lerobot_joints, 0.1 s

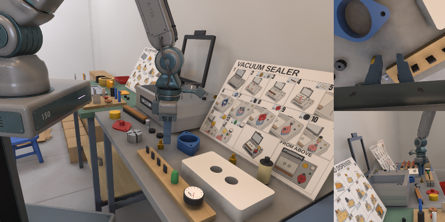R joints -1 41 -2 118 3 21 -8, 499 -2 55, 0 0 -100, 9 -100 0, 24. Torso joints 499. Camera 560 -583 337, -10 94 -32, 99 12 3
{"j1.pos": -1.2, "j2.pos": 41.0, "j3.pos": -1.7, "j4.pos": 117.8, "j5.pos": 3.0, "j6.pos": 21.4, "j7.pos": -8.3, "grip.pos": 22, "t1.pos": 498.9}

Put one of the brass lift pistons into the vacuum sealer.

{"j1.pos": -1.4, "j2.pos": 40.8, "j3.pos": -1.8, "j4.pos": 118.0, "j5.pos": 3.0, "j6.pos": 21.3, "j7.pos": -8.2, "grip.pos": 22, "t1.pos": 498.9}
